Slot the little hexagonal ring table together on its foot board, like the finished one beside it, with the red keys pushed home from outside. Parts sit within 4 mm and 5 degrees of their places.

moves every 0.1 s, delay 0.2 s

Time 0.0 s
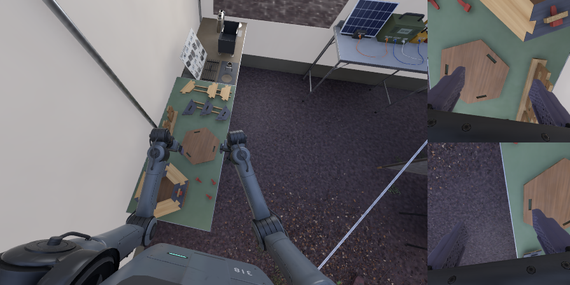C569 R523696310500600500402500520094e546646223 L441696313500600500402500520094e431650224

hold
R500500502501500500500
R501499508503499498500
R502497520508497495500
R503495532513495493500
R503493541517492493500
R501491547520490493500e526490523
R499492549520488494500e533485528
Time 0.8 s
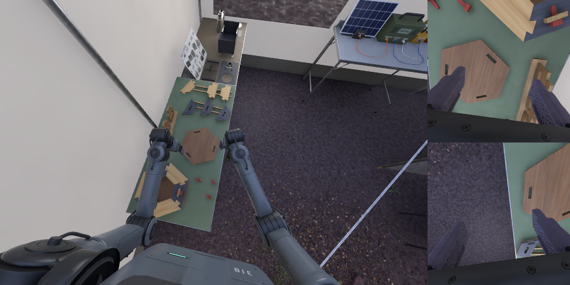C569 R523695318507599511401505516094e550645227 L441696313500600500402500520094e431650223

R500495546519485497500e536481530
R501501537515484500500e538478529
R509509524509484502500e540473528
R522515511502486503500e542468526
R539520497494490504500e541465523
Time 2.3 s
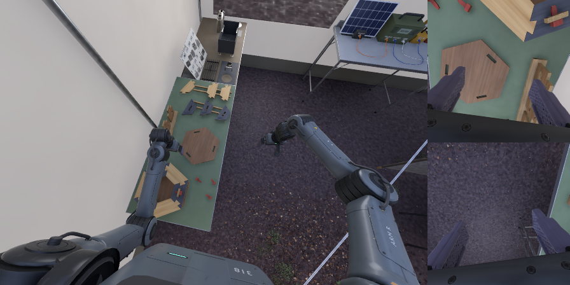C569 R581700323499600504400499502094e602602255 L441696313500600500402500520094e431650224

hold
hold
hold
B500500502
B501499506
B502497513
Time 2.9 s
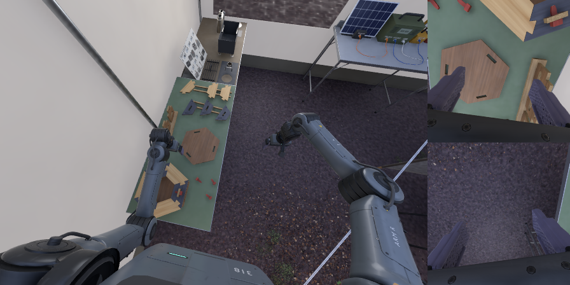C569 R585699320499600500400499506094e602601256 L441696313500600500402500520094e431650223

B503495520
B503494527
B504493534
B506492540
B507490546
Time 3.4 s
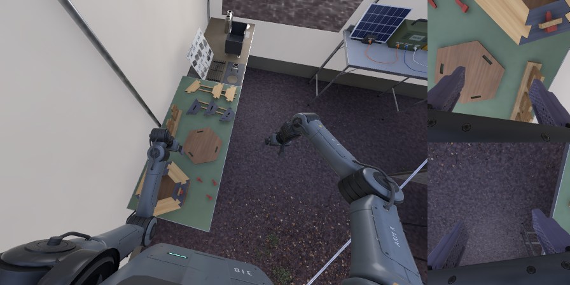C569 R584699321500600500400500505094e602601257 L440696313500600500402500518094e431650223

B507489551
B508488557
B509487561
B509487566
B509486570
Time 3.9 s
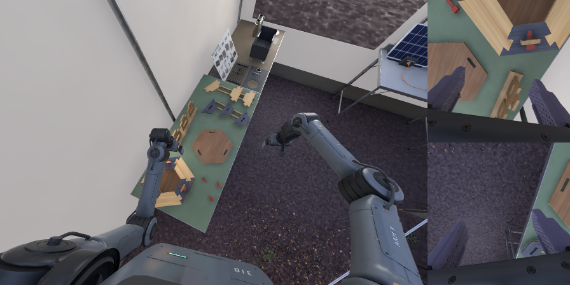C569 R585699322499600500400500503094e604600258 L441696311500600500401500517094e434650221

B510485574
B511484576
B512484578
B512483580
B512483582
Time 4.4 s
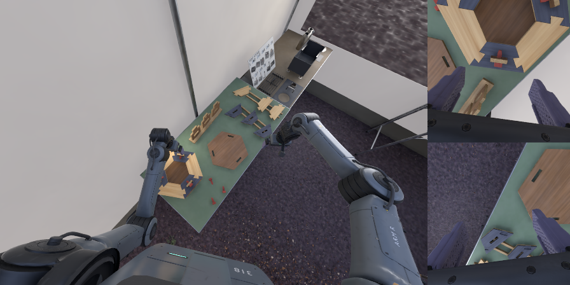C568 R585699324499600500400500502094e605600260 L442696311500600500401500516094e435650221

B512483583
B512483583
R500500500 B512483582
B511484580
B511484579
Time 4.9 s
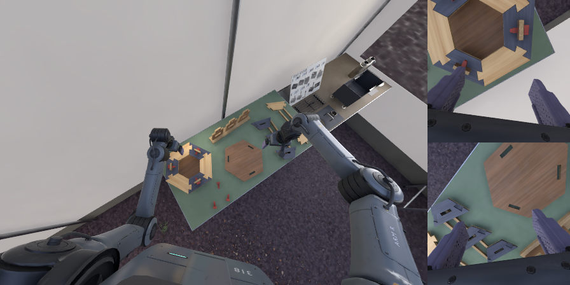C569 R585700322499600500400499502094e604602259 L441697310500600500401500516094e434651220

B511484577
B511485574
B510486571
B509486567
B509487563
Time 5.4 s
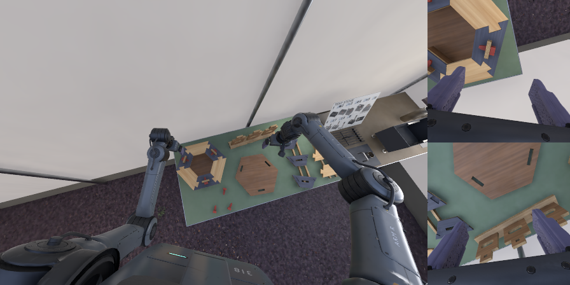C569 R582699325500600500400500503094e602600261 L439696313500600500401500517094e432650223

B508488557
B507489552
B507490547
B506491542
B505492535
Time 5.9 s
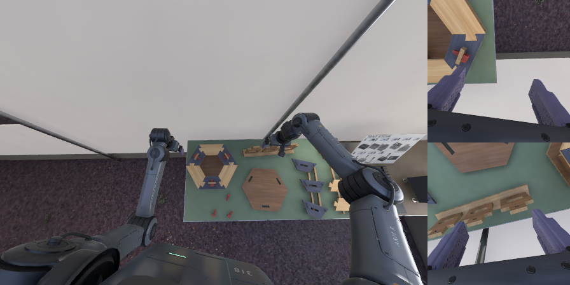C569 R589701322500600500400500503094e608602258 L446698311500600500401500517094e438652221

B504494528
B503496522
B502497516
B501498508
hold
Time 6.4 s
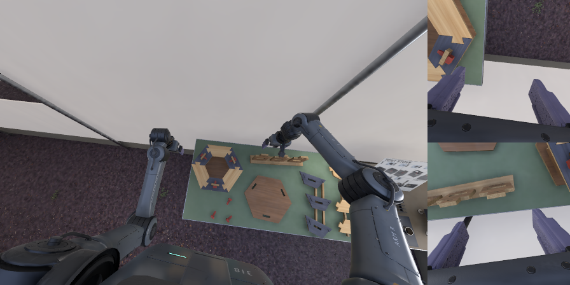C569 R586702320500600500400500506094e604603255 L442699312500600500402500519094e433653222

hold
hold
hold
R500502500 L500502500
R500507500e500507500 L500507500e500507500
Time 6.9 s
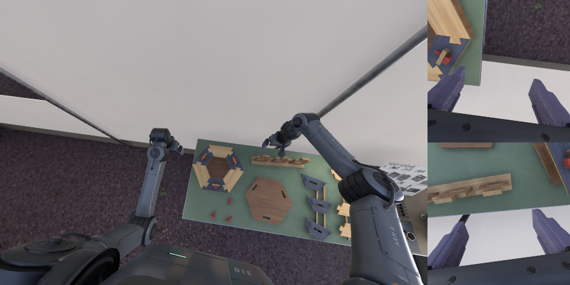C569 R587702319500600500400500506094e604603254 L443699312500600500402500520094e432653223

R500515500e500515500 L500515500e500516500
R500522499e500521500 L500522499e500521500
R500525500e498523500 L500525500e500521499
R500524500e498523500 L500524500e501520500
R500520500e500520500 L500520500e500520500
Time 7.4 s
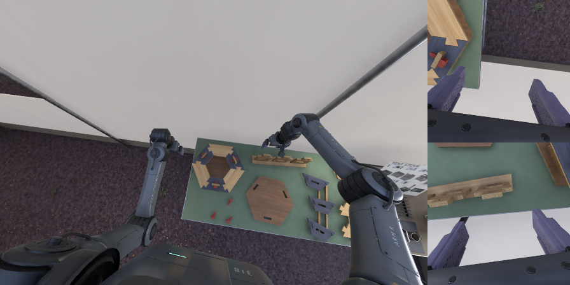C568 R588705319500600500400500506094e605604254 L444702312500600500402500520094e434653223

R500520501e500519500 L500520500e500520500
R500520501e500520500 L500520500e500520500
R500519500e500520500 L500519500e500520500
R500514499e503517499 L500514500e500520501
R500507500e503511499 L500507500e499514501
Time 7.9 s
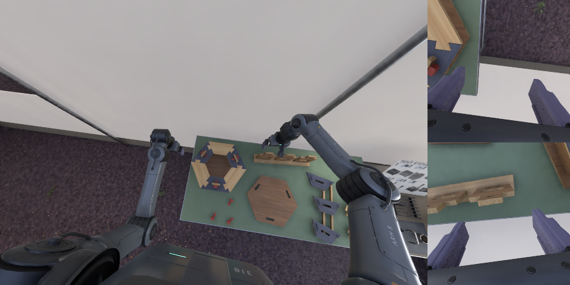C570 R590704318499600500400499505094e607603254 L446701309500600500402500519094e437652220

hold
hold
hold
hold
R503510497500501500482 L500500500
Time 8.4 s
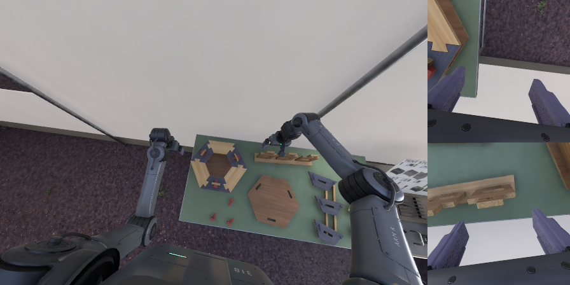C569 R585699320500600500400500506094e603601255 L441696312500600500402500520094e431651223

R505521494
R507530491500501500500
R507532492501502500500
R505529495
R502524498500500500482
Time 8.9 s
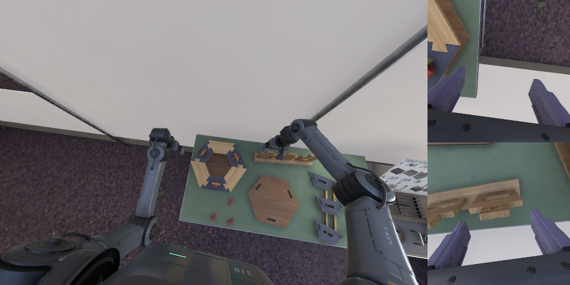C569 R588709317499600500400499508082e601604254 L441696312500600500402500520094e431651223

R500517500
R500511500
R500505500
hold
hold
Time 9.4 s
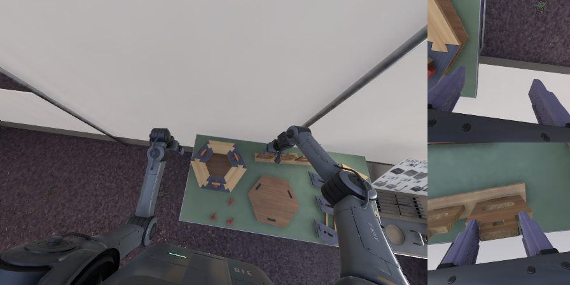C569 R589719316499600500400499508058e596610254 L441697312500600500402500520094e431651223

R501500500500500499479
hold
hold
hold
hold
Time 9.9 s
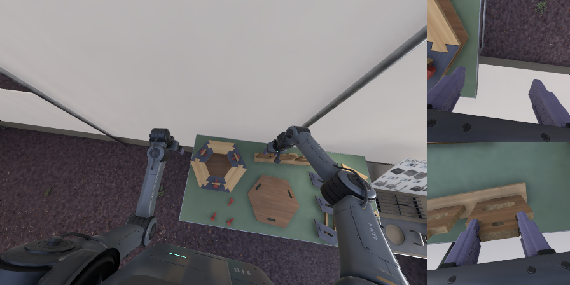C569 R589719316500600500400500508050e596610255 L441697312500600500402500520094e431651223

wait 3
R500493500
R500486499
R500481492
R500481481500501500500
R500485464500502501500e536493471
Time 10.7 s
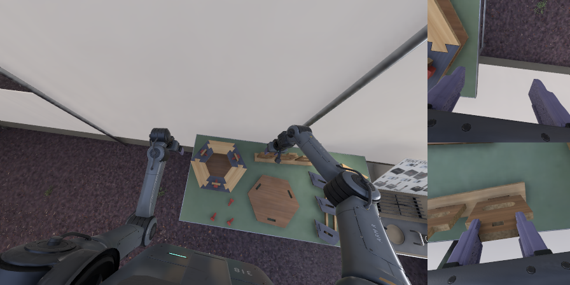C569 R589716316500600500400500508050e598609254 L441697312500600500402500520094e431651223

R500491450500502501500e538494462
R500497442500502500500e535496457
R499500439499503500500e530496457
R499501438499503501500e526494457
R500501439500503501500e523491458
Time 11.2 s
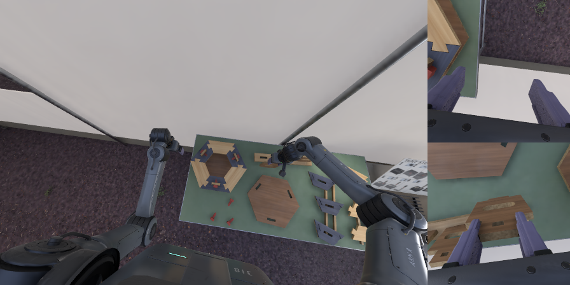C569 R589710295501600501401501511050e617605236 L441697312500600500402500520094e431651223

R500501439500503500500
R499501439
R499501439499502501500
R500501439499503501500
R500501439500503500500
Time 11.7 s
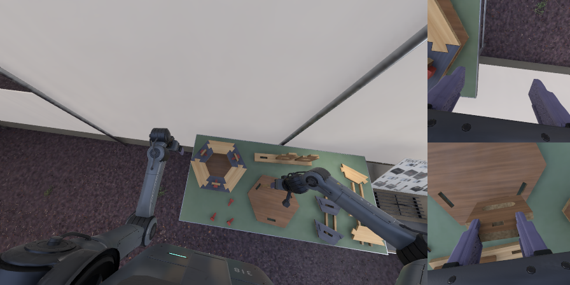C569 R588710261501600500401501517050e629600213 L441697312500600500402500520094e431651223

R499502440500503500500
R500505444500502500500
R500507452500502501500
R500510466
R500512479500501500500
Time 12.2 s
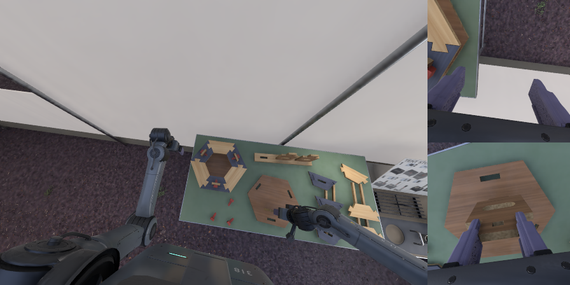C569 R588712228500600500402500522050e634591194 L441697312500600500402500520094e431651223

R500508491
R500503497
hold
hold
hold
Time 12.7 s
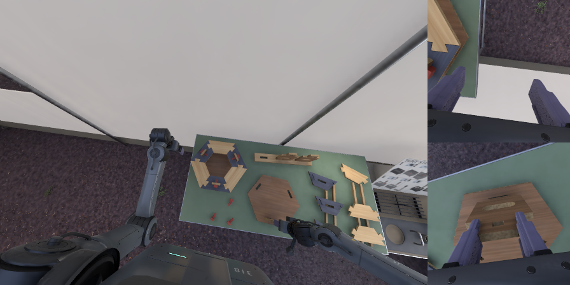C569 R588716217500600500403500523050e635590189 L441697312500600500402500520094e431651223

R500502501
R501504502
R500505501
R500505500
R500506499
R500505500
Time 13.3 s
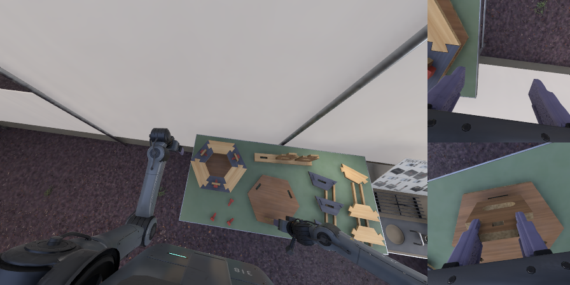C569 R588717217500600500403500523050e634591190 L441697312500600500402500520094e431651223

R500505500
R500505500e499503505
R500505500
R500505501
R500504500
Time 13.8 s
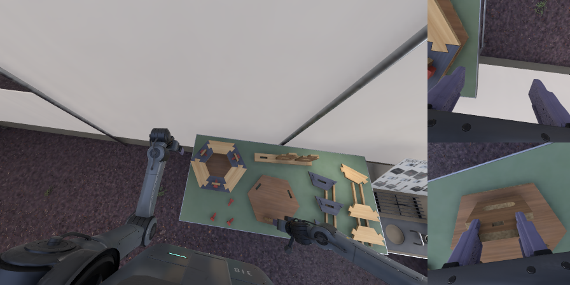C569 R588721217500600500403500523050e634593191 L441697312500600500402500520094e431651223

R500500500
hold
hold
hold
hold
hold
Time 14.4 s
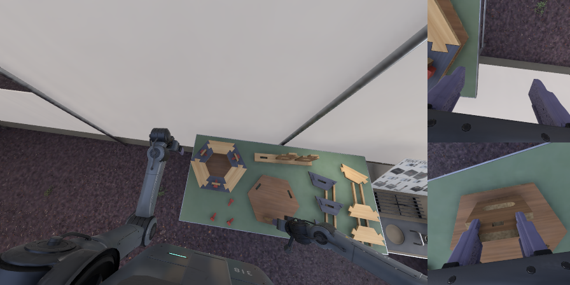C569 R588721217500600500403500523050e634594192 L441696312500600500402500520094e431651223

R500500500500500500517
hold
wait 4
R500499500
R500494500
R500486501
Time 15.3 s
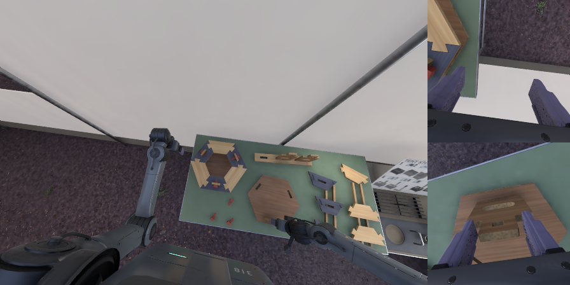C569 R588721217500600500403500523067e634594192 L441697312500600500402500520094e431651223

R500478501
R501471502500500500510
R506462508
R512458515500501500500
R521468528500502500500
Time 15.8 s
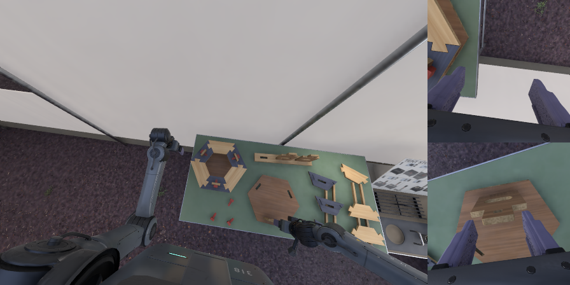C569 R589709218500600500403500523067e635587189 L441697312500600500402500520094e431651223

R528483540500503500500
R532499547500503500500
R532510547500503500500
R531515544500503500500
R528514540500502500500
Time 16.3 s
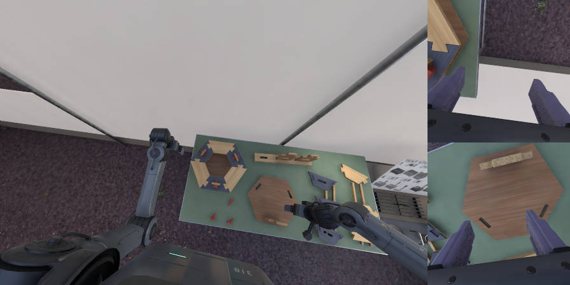C569 R603699237500600500404500528077e637580190 L441697312500600500402500520094e431651223

R523511533500502500500
R517508524
R509504513
hold
R500501499
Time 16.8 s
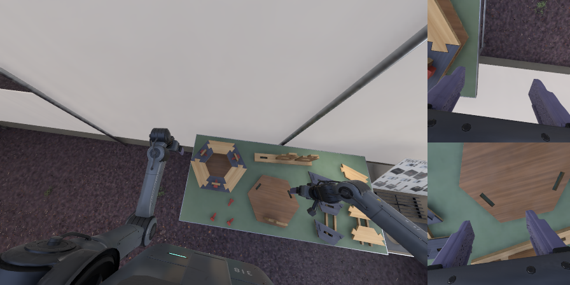C569 R615705255499600500405499531077e635589200 L441697312500600500402500520094e431651223

hold
B501500501
B507496507
B519489518
B533481530
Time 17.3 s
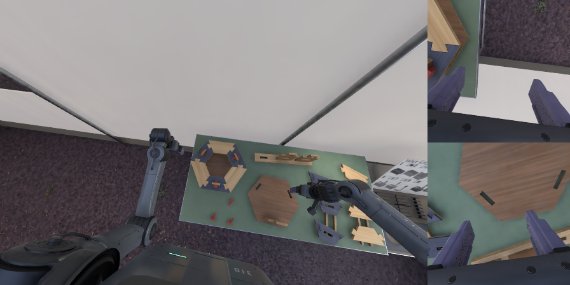C569 R615706256500600500405500531077e635589201 L441697312500600500402500519094e431651223

B543476540
B548474544
B548474544
B544477540
B535482533
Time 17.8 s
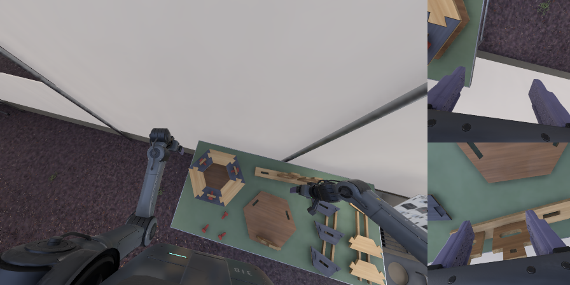C568 R616702258500600500405500530077e634586199 L441693313500600500402500518094e431647222

B522488521
B508495509
hold
hold
hold
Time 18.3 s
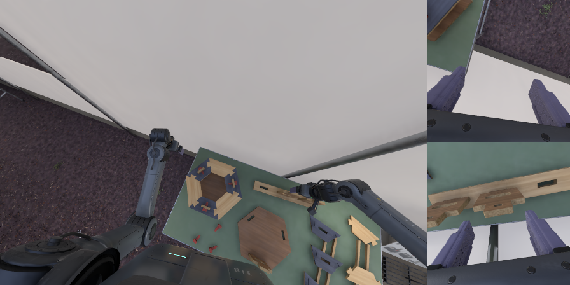C569 R618707255500600500405500531077e637591200 L443698311500600500402500519094e434652222

hold
hold
R500500500
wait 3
R500511500
R501523501500499500500
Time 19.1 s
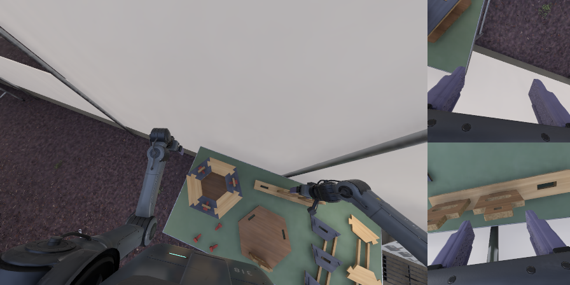C569 R618705256500600500405500532077e637589200 L445696315500600500402500521094e434650225

R500527501
R500524501501500500481
R500518500
R500512499
R500506500
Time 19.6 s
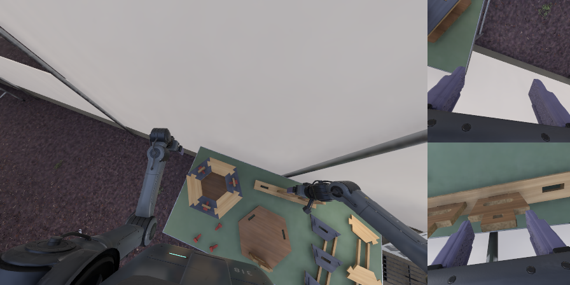C569 R619715256500600501405499531077e635595203 L445696315500600500402500521094e434650225

hold
hold
R500499500500500500479
hold
R500500500
